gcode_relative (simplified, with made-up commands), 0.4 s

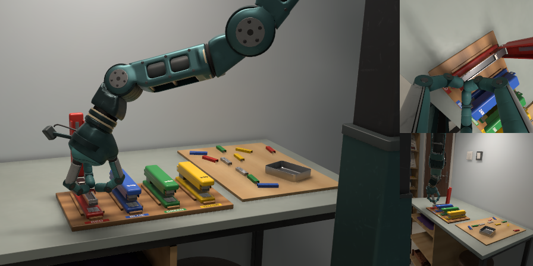R 322 440 64, 34 0 -94, 48 -86 17, 7, tips 0 -15 137, 3 2 135, -14 8 137. Base. Camera -759 659 473, 89 -38 -25, -39 -92 3

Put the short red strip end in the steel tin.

G91 G1 X-0.5 Y-0.4 Z4.1 A0.0 B0.0 C0.0 S4.1
